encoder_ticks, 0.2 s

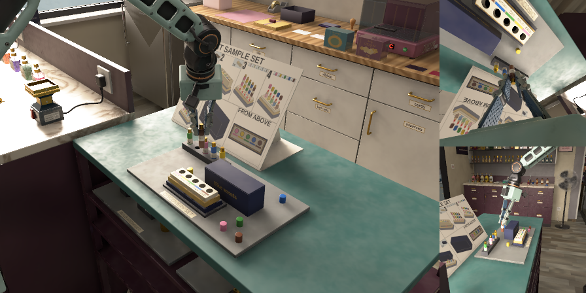R joints 7 38 15 90 11 40 -61, 628 117 152, 20 29 -94, -84 54 -1, 15. Torso joints 421. Camera 90 -673 645, 52 69 -50, 80 -60 1
2124,2484,2215,3075,2176,2503,1354,15,421

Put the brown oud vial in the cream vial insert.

2203,2449,2234,3142,2190,2496,1284,7,421
